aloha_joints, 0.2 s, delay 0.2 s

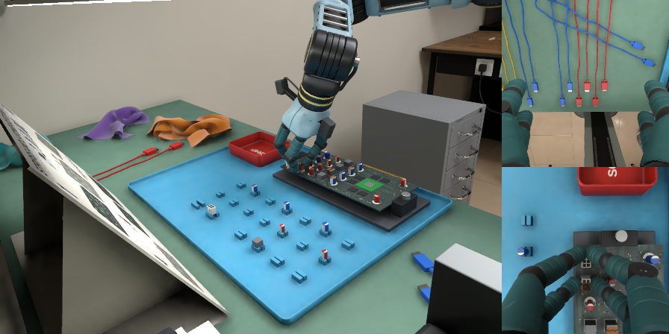R joints 79 68 -92 110 -117 97 42, 441 -389 61, 1 -42 -91, -100 -3 1, 0, tips 19 -6 132, 19 8 131, -19 13 132, -19 -13 132. L joints 96 27 -72 87 -85 111 -29, 489 103 267, 0 0 -100, 0 -100 0, 112, tips 19 66 131, 19 -66 131, -19 -66 131, -19 66 131. Torso joints 655. Base. Camera 890 139 381, -50 -75 -43, -81 58 -9
[1.678, 0.477, -1.265, 1.511, -1.492, 1.930, -0.507, 1.00, 0.019, 0.066, 0.131, 0.019, -0.066, 0.131, -0.019, -0.066, 0.131, -0.019, 0.066, 0.131, 1.376, 1.179, -1.598, 1.915, -2.036, 1.695, 0.729, 0.00, 0.019, -0.006, 0.132, 0.019, 0.008, 0.131, -0.019, 0.013, 0.132, -0.019, -0.013, 0.132, 0.655, 0.000, 0.000, 0.000]

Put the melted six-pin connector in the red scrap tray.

[1.678, 0.477, -1.265, 1.511, -1.492, 1.930, -0.507, 1.00, 0.019, 0.066, 0.131, 0.019, -0.066, 0.131, -0.019, -0.066, 0.131, -0.019, 0.066, 0.131, 1.382, 1.181, -1.594, 1.922, -2.031, 1.705, 0.728, 0.00, 0.019, -0.004, 0.131, 0.019, 0.005, 0.130, -0.019, 0.007, 0.130, -0.019, -0.007, 0.130, 0.655, 0.000, 0.000, 0.000]
